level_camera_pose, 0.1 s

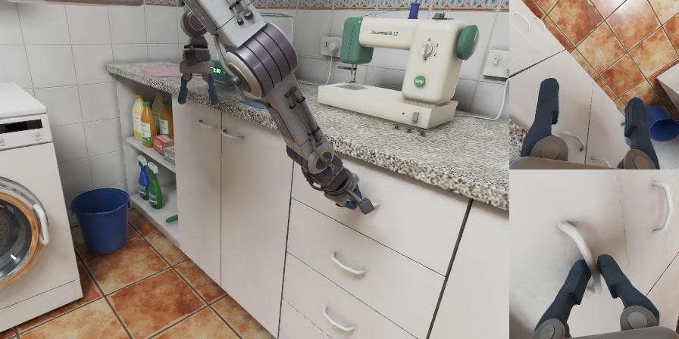R 249 383 737, 57 66 49, -50 75 -43, 9. L -133 190 873, 3 99 -12, -97 6 25, 72. Base. Camera 455, 2 39 92, 100 -4 0
R562596434557566549450575457009 L467547468503599488403506525072 B500500500

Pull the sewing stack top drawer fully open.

R557596430556567549450575456000 L466547468
